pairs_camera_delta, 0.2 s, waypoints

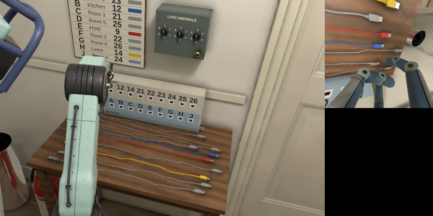R -314 14 1261, -33 64 70, -72 -65 25, 36, tips 0 25 111, 23 13 146, -23 13 146. Base. Camera 843, 6 -82 -57

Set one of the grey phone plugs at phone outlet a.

position x=-28 y=-9 z=+52 rotation rx=+2.4 ry=+1.7 rz=+4.9 thumb thumb_x=+0 thumb_y=+0 thumb_z=+0 index index_x=+0 index_y=+0 index_z=+0 middle middle_x=+0 middle_y=+0 middle_z=+0 | base forward=+0 left=+0 turn_left=+0.0
